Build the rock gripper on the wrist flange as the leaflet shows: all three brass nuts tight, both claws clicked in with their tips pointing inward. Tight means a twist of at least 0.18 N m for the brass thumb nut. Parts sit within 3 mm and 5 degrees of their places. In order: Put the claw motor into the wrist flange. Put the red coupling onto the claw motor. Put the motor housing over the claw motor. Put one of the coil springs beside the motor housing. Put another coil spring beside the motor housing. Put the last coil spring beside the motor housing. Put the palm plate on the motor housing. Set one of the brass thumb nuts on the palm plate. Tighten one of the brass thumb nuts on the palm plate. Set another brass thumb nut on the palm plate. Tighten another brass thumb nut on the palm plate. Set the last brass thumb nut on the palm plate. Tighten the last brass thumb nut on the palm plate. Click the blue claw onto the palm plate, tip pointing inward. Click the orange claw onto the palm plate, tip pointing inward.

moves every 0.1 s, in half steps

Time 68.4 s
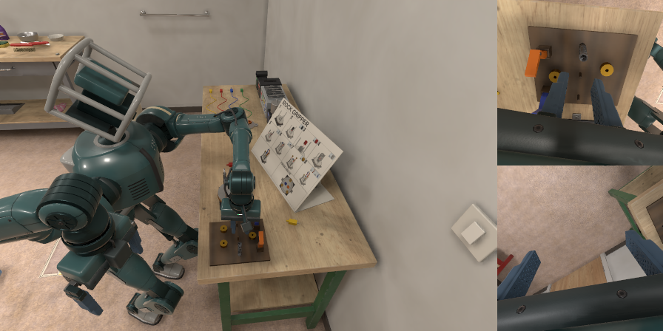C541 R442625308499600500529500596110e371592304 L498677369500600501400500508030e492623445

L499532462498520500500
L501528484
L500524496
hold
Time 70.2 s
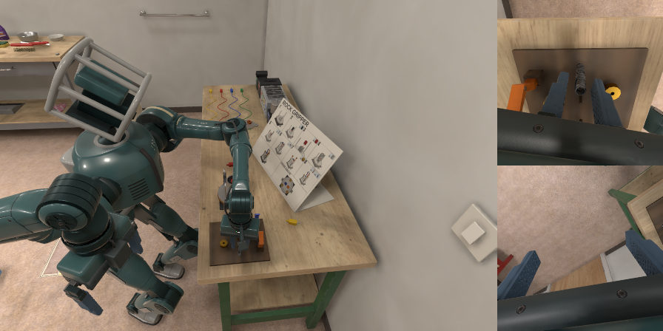C541 R442625308499600500529500596110e371592304 L498691367500600501401500513030e493631441

hold
L500500500
hold
hold
hold
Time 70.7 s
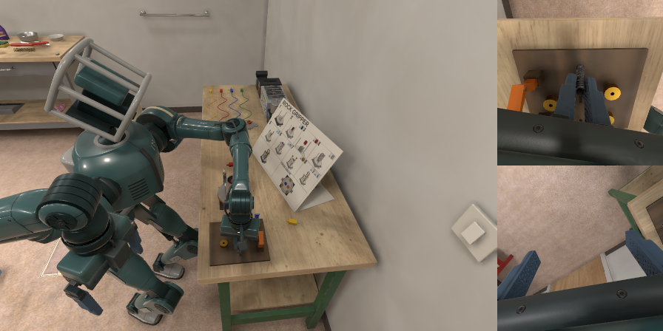C541 R442625308499600500529500596110e371592304 L498691366500600501401500513012e493631441

L500488500
L500466500
L497442512
L491428533
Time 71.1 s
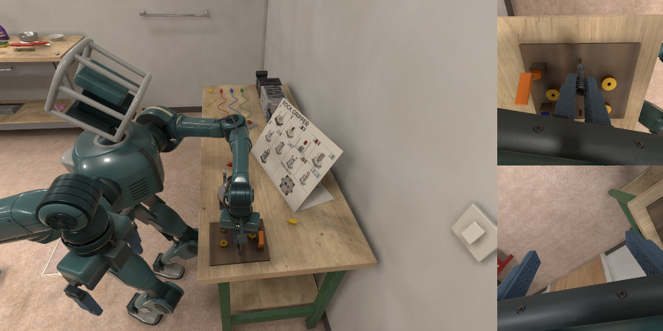C541 R442625308499600500529500596110e371592304 L498682368500600500401500513012e492628442

L484428559500502500500e506450561
L478440581
L475450594
L475456596502502502500
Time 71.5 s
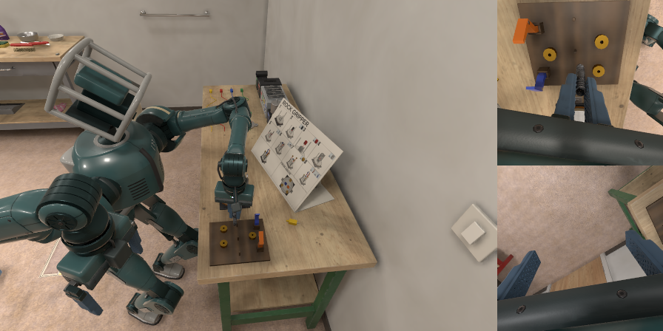C541 R442625308499600500529500596110e371592304 L493670385501600500401501514012e494619458

L475454598
L473454598
L475454598500502500500
L475454596
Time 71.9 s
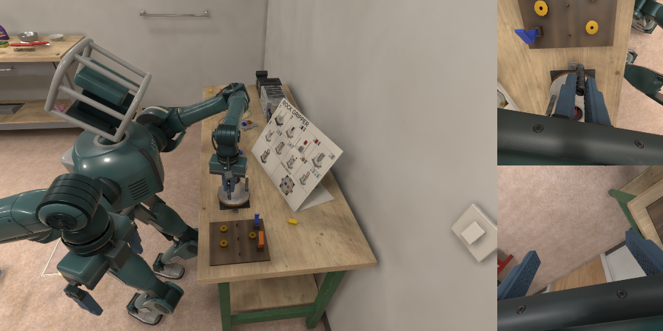C541 R442625308499600500529500596110e371592304 L488661405501600499401501516012e493615477

L475458590502502502500
L478464579
L484480559
L491504533
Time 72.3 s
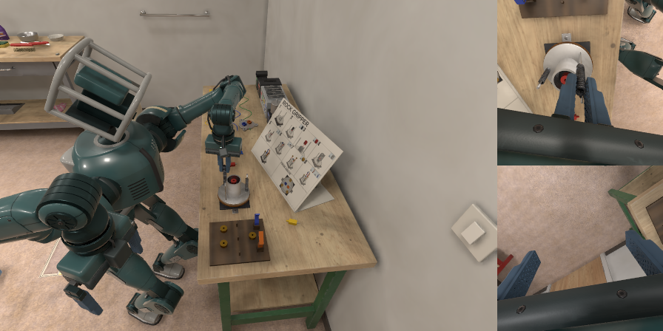C541 R442625308500600500529500596110e371592304 L484655419500600500401500517012e489614492

L497520514
L500522504
L500514500
L500506500e498496504
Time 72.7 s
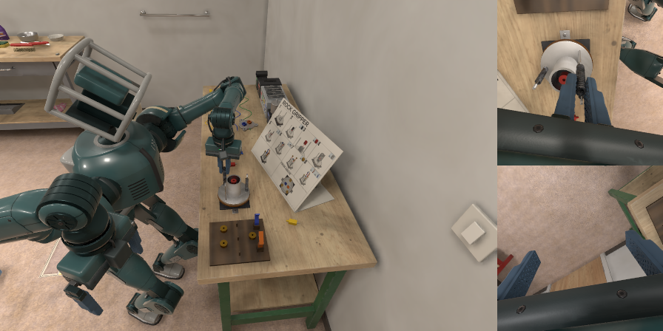C541 R442625308499600500529500596110e371592304 L484659420500600501401500517012e489616494

L500502500
hold
hold
L502500502
L502502504
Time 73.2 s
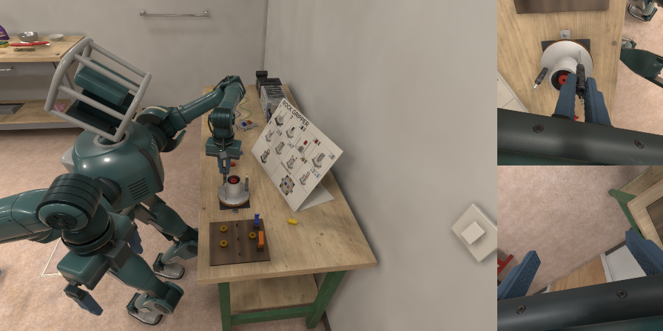C541 R442625308499600500529500596110e371592304 L484659421500600501401500517012e489615494

L502506504
L502510502
L502510500
L500510500
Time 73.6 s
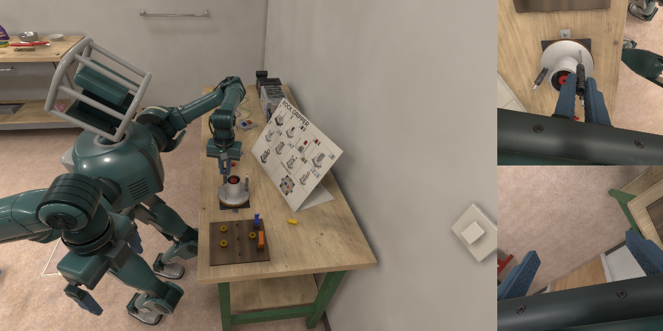C541 R442625308499600500529500596110e371592304 L484660421500600501401500517012e489616495

L500512500
L500512500
L500510500
hold
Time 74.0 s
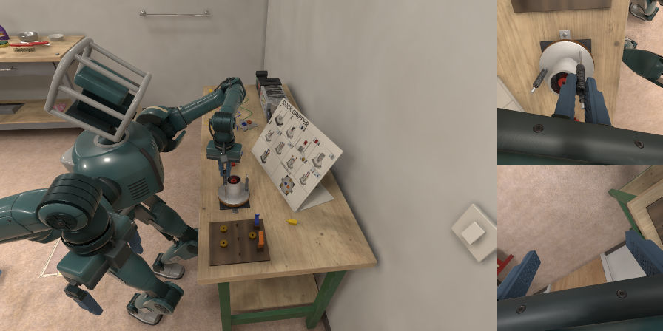C541 R442625308499600500529500596110e371592304 L484663421500600501401500517012e489617495

hold
hold
L500516500
L500536500
L500552500
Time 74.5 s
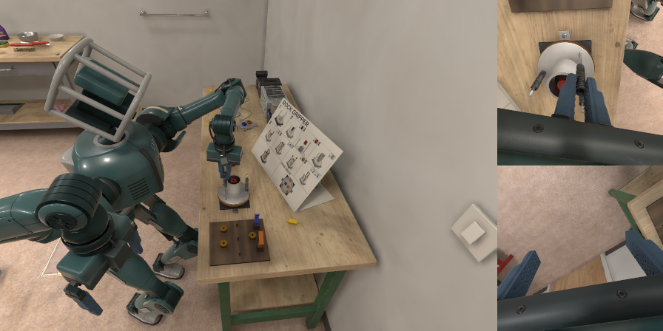C541 R442625308499600500529500596110e371592304 L484666421500600501401500516012e490619495

L500558500
L500558502
L500554502
L500544500
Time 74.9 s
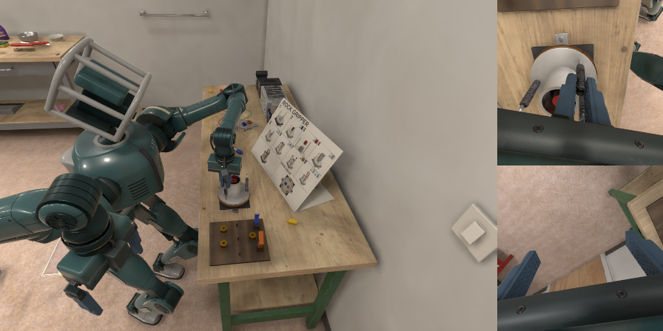C541 R442625308499600500529500596110e371592304 L484678421500600501401500517012e491625496

L500532500
L500522500
L500516500500500500510e500500500
L500508500
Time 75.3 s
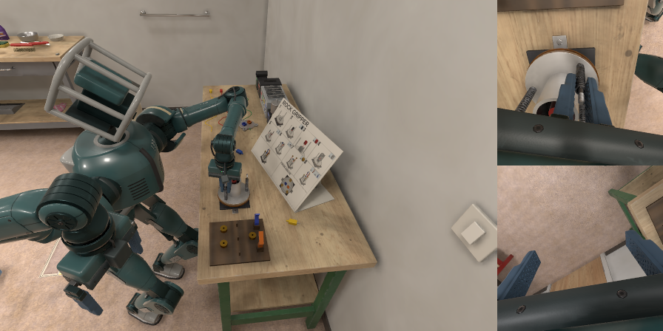C541 R442625308499600500529500596110e371592304 L484683421500600501401500516018e492627496

hold
hold
hold
hold
L500476500
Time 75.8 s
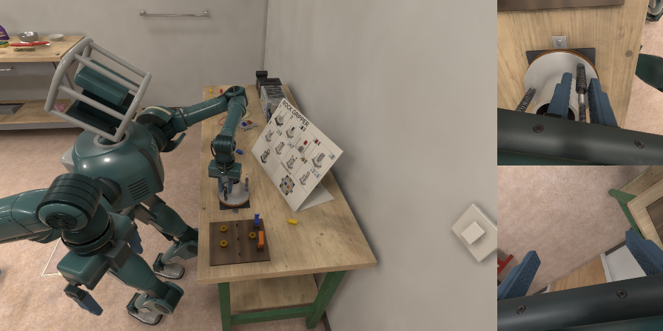C541 R442625308499600500529500596110e371592304 L484683421500600501401500517022e492627496

L502452504
L504440526500496500500
L506448555500492500540
L510472583500488500540
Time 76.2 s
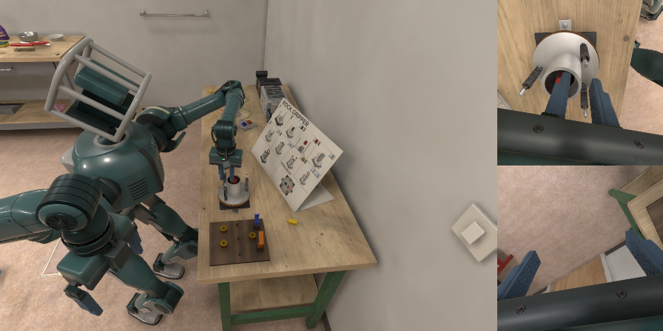C541 R442625308499600500529500596110e371592304 L485672429500600500401500513030e488623501

L514498601500484500540
L516514611500482500540
L516516613500482500500e427538597
L516516611502482500500e421536588
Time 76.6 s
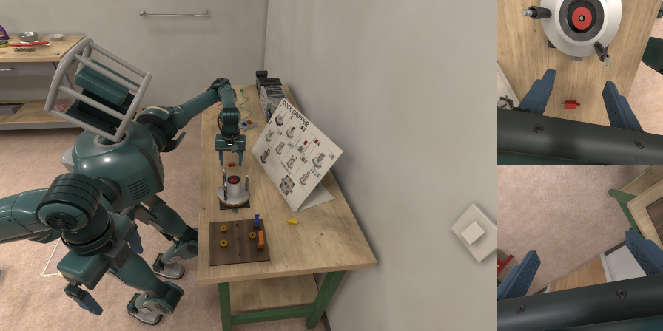C541 R442625308499600500529500596110e371592304 L488675451500600500400500500066e476630522

L516514611502482500500e416538578
L514516613502484500500
L516514611502484500500
L516514611502482500500
